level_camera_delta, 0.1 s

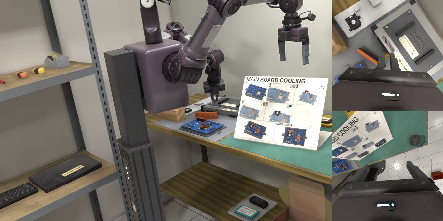R 441 327 1397, 0 100 0, 41 0 -91, 110. L 176 612 1961, -1 87 50, 100 -1 3, 13. Base. Camera 717, -5 31 95, 99 15 0

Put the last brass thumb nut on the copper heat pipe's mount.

R500500500500500500500 L488501434500480500497 B500500500
